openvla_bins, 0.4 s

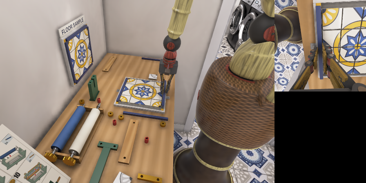R 156 -11 976, -3 79 62, -98 -13 13, 12. Base. Camera 646, 3 -79 -62

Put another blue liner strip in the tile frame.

128 137 135 128 130 129 12 128 128 128
